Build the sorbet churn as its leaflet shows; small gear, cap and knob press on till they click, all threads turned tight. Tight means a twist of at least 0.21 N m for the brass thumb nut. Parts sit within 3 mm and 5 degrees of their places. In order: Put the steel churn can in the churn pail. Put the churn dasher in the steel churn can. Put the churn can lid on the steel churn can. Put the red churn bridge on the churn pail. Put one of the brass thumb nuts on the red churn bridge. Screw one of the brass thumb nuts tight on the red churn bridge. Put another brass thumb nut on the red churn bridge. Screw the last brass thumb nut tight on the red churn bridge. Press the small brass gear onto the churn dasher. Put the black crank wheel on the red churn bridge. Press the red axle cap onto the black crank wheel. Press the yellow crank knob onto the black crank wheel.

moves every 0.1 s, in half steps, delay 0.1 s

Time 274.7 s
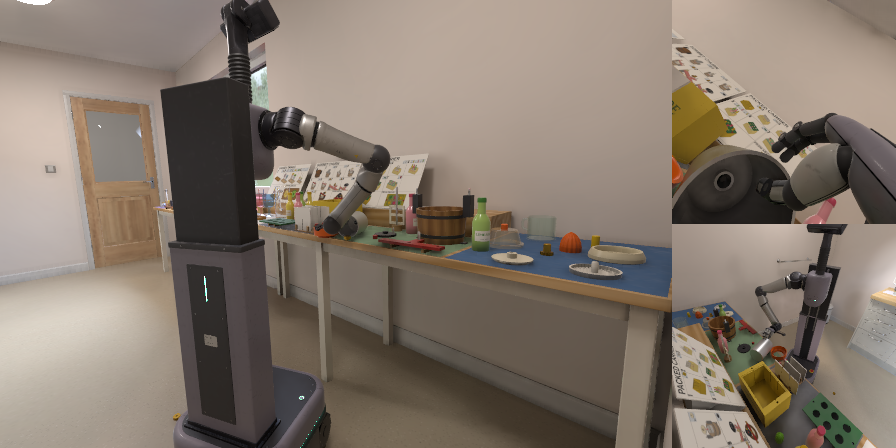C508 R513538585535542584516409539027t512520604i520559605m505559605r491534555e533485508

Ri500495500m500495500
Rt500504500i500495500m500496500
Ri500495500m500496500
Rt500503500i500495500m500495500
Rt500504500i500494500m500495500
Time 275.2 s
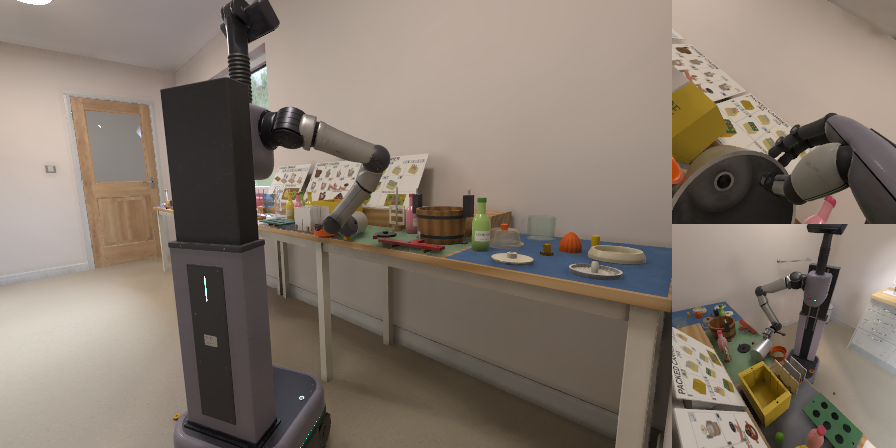C508 R513538585535542584516409539013t512526604i520551606m505552605r491534555e533485508

Rt500504500i500494500m500495500
Rt500504500i500494500m500495500
Rt500504500i500499499m500495500
R500500500t500504500m500501500
Rt500504500i499500499m500501499
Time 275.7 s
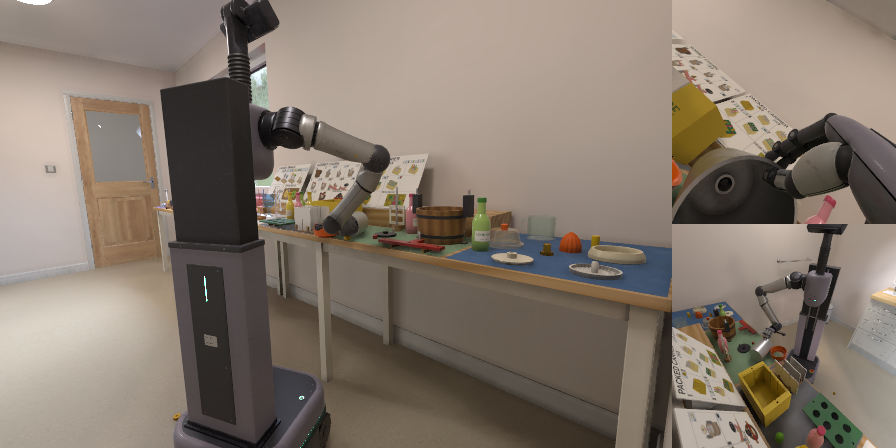C508 R513538585535542584516409539003t512531604i520547605m505547606r491534555e533485508

Rt500501500i499499500m500498499
Rt501511496i498493498m500491497r500500499
Rt503522489i497487494m499486493r500500497
Rt504530483i496483492m499482490
hold
Rt505528484i497486493r500500498
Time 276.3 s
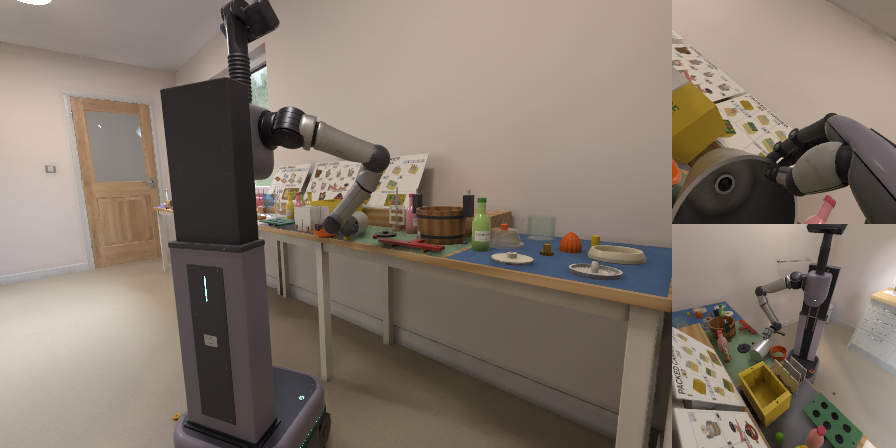C508 R513538585535542584516409539000t512534604i521544604m503546605r491534553e533485508

Ri495488494m500483490r500500498
R499498503496500501500i496487493r500500498
R504486513489500504500
R511470528480500508500r500501498
R517458541470500511500t505529483i494490495
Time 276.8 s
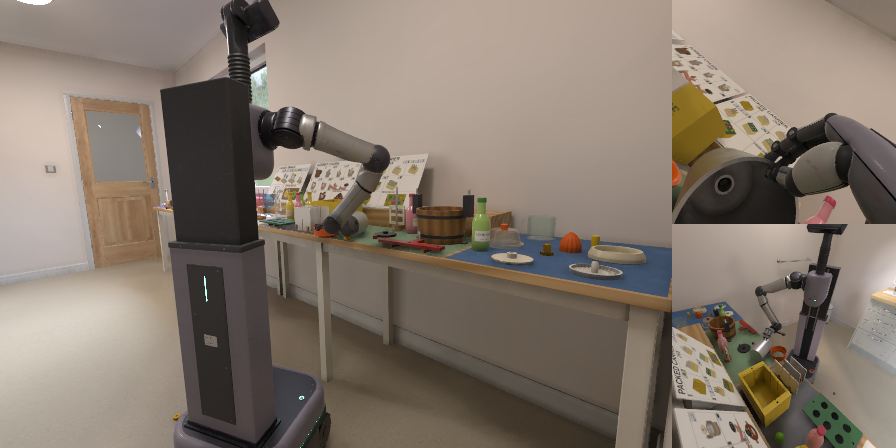C508 R513538586535542584516409539000t512534604i523542604m505546605r491534550e533485508

R519454548467500515500
R520454552465500515500r500501498
R519458555465500515500
R522460558465500515500
R523464560465500515500
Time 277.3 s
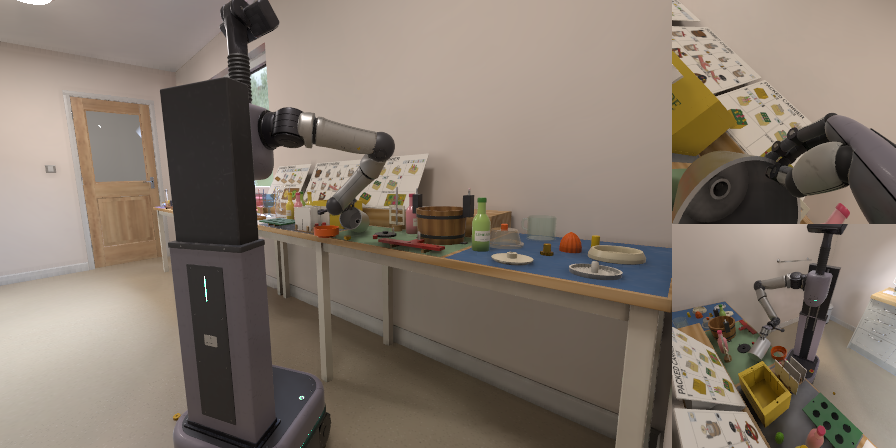C508 R517530595530562572524422558000t512535603i521543604m505546605r491536547e537474504

R523468562464500513500e506466505
R523472562466500513500
R524476564467500515500
R525480566467500515500t506527484i496488494
R525486566467500515500
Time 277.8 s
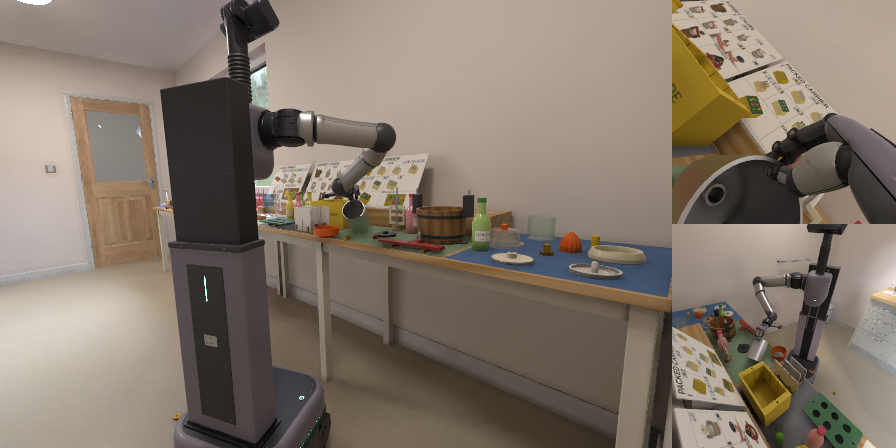C508 R521525606524579556531439573000t511535603i521543604m505546605r491536547e537468507

R525490566467500515500
R525494566467500515500
R525498566467500515500
R525504568467500515500
R525508566467500515500e474466579
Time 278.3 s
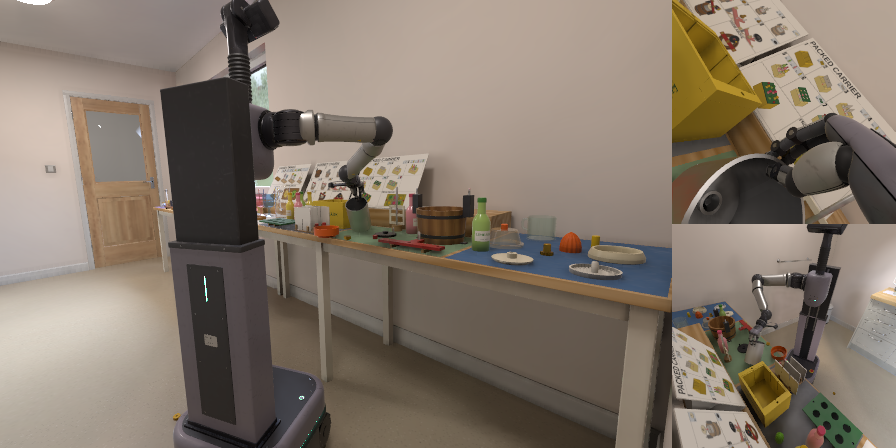C508 R526524618515592537535460584000t512535603i522543604m506545605r491536547e535461519

R525514566467500515500e469468581
R526518563466500513500t507527485i494488494e462472585
R525522561466500513500e453478592
R525524559466500513500
R522526558468500512500
